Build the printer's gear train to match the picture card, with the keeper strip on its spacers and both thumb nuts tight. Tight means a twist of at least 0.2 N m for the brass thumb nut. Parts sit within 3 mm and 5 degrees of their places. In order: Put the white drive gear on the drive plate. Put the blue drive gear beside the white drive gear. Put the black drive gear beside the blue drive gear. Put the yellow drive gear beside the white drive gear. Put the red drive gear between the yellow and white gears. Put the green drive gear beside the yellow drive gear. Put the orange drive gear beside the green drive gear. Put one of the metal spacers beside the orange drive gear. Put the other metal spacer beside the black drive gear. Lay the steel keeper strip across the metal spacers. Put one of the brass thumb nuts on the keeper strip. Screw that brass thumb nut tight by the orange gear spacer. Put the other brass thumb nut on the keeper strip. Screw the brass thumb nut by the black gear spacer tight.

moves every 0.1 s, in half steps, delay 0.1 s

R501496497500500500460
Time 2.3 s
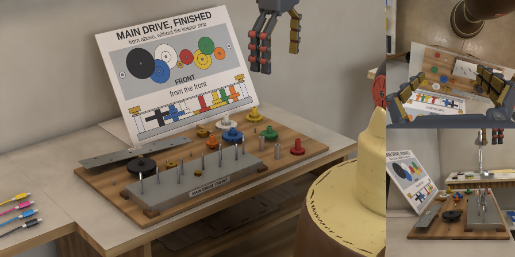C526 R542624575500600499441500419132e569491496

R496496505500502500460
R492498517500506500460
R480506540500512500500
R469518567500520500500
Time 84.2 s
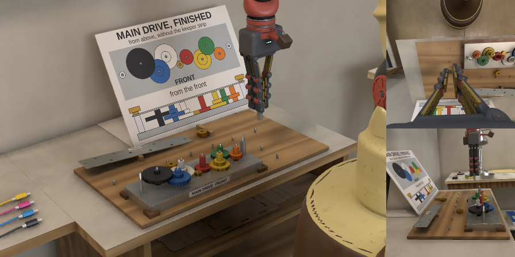C526 R534652592500600500419500441011e559508521

R412482427
R404492418
R404494418
R405498416
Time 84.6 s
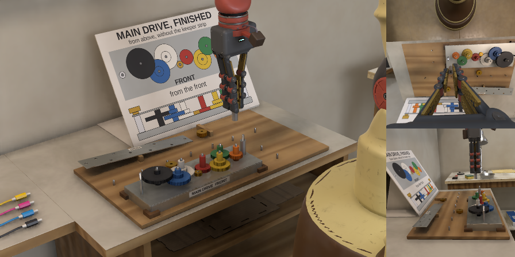C526 R517647578502600500419501441011e552504512

R403498417
R403498417
R403498417
R404498418498500504500
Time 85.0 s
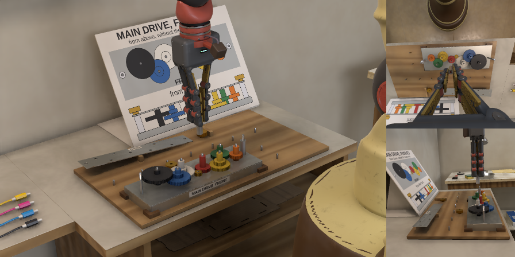C526 R497647562502600501419502441011e544503504

R407498419
R416498425
R427500435
R443504453
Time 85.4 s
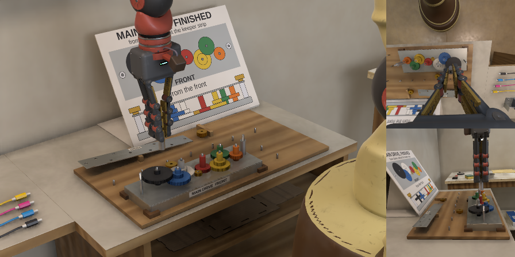C526 R477647545501600500419501441011e536504498

R461510468
R481520484
R494528494
R502526499
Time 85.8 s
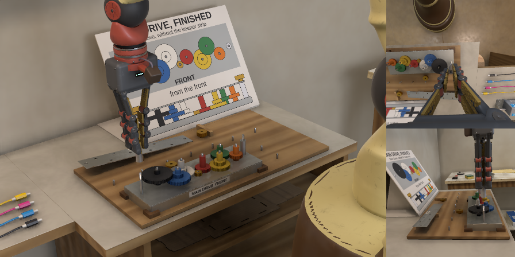C526 R468650538501600500419501441011e530506496

R503516501
R503504501
hold
hold
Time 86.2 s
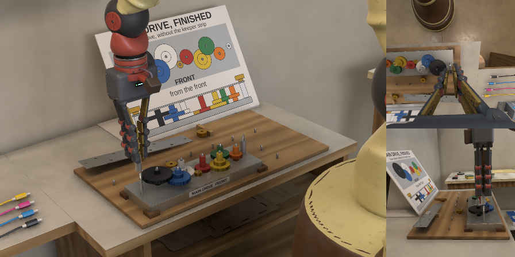C526 R467654538500600500419500441011e528508497

hold
hold
hold
R504498502
R505498504
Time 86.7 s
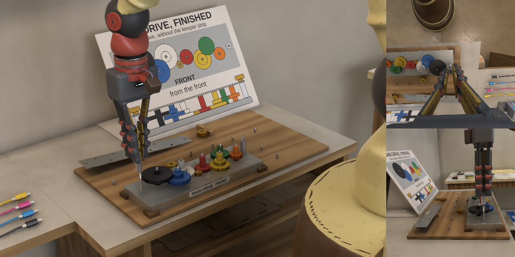C526 R468654538500600500419500441011e528508497

hold
hold
hold
R503498498
R506502499
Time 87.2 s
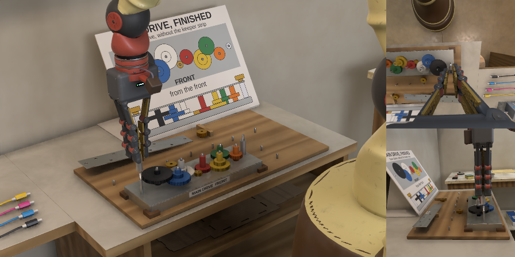C526 R468654538500600500419500441011e528508497

R504506500
R503508501
R503508501
R503506501
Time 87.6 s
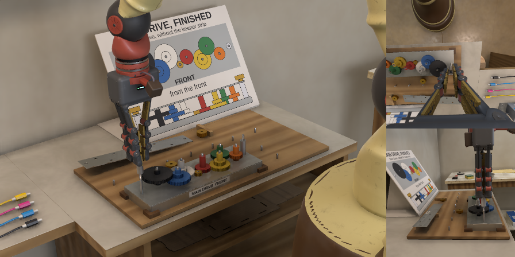C526 R468656538500600500419500441011e528509498

R503502501
hold
hold
R504510500
R503522501
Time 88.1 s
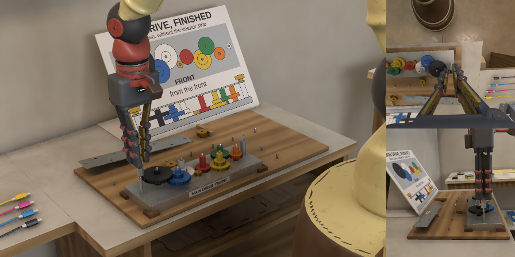C526 R468657538500600500419500441011e527510498

R503536501
R503540501
R503536501
R503526501
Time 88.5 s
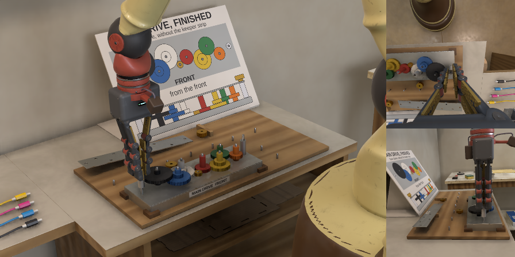C526 R468665538501600499419500441011e524513500

R503514501
R503506501
hold
hold
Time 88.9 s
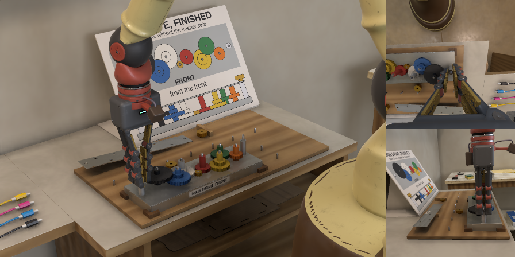C526 R468669538500600500419500441011e522516502

R503498501500500500510
hold
hold
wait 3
R503496498
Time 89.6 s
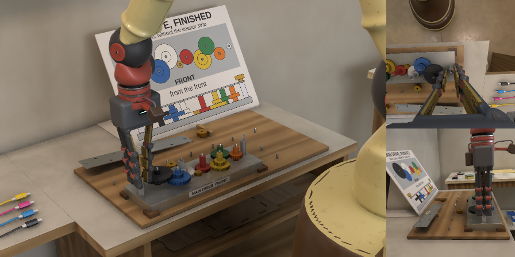C526 R468669538500600500419500441021e522516502

R503486498
R503472501500500500539
R502454503
R501444506500504500500
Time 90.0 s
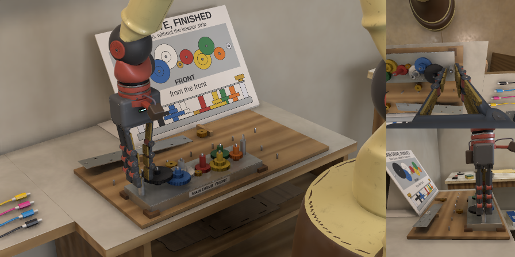C526 R468667538500600500419500441025e523514501

R502452522498518501500
R503470543498534501500
R502486574497556502500
R498494598498574504500
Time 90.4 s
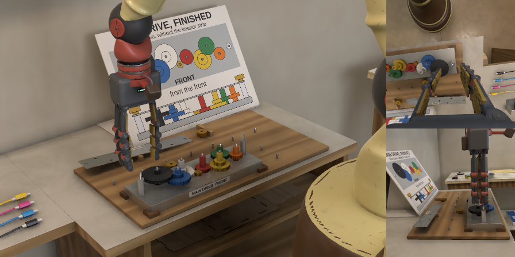C526 R468658542500600499413499451058e527511501

R500498613495586503500
R501496619495592503500
R501494622495594503500
R501496619495594503500
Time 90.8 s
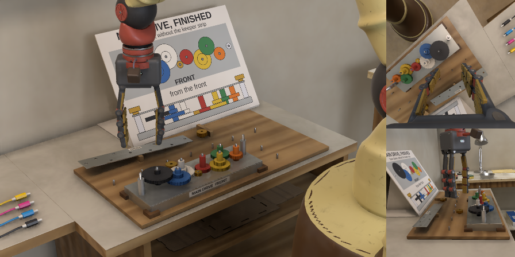C526 R467657565497600497400497508060e527516513

R501500610495586503500
R501508596494576501500
R501524573496560500500
R500536552498542501500
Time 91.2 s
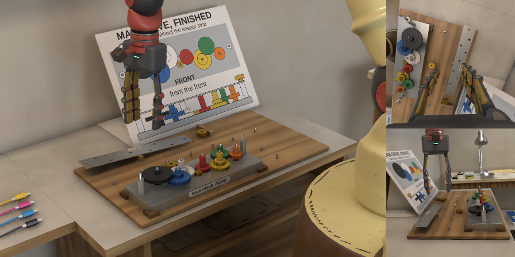C526 R467658588493600494424498565060e526525527

R500540526501524502500
R501536509501510502500
R500524500
R501514497
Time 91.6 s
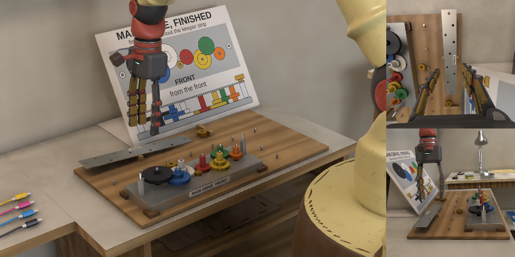C526 R467667596492599494440500580060e525533533

R501504497
hold
hold
hold
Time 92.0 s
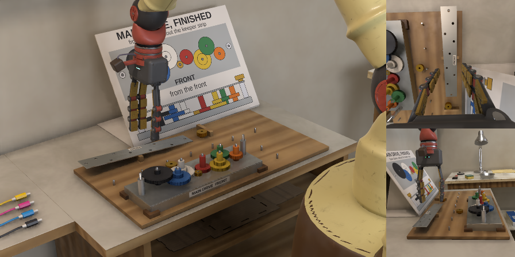C526 R467669596492600495440499580060e524534534

hold
hold
R500496496
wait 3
R501504497500502500500
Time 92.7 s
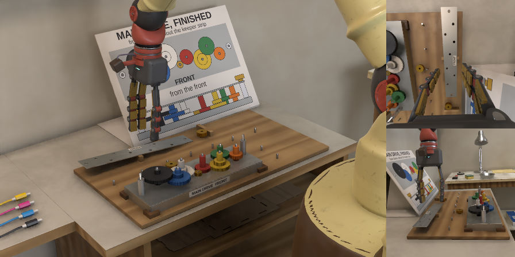C526 R467669595492600495440499580060e524534533

R501514497
R502522496
R502526499499502498500
R502526499
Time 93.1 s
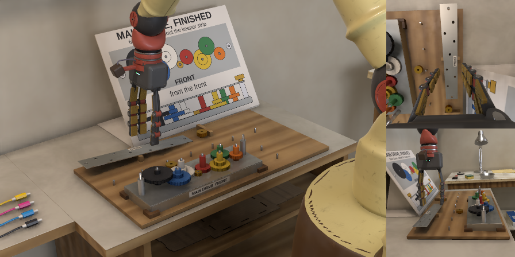C526 R467673595492600494440500580060e524536534

R501524497
R501518497
R502514499503500501460
R502508499503500501460
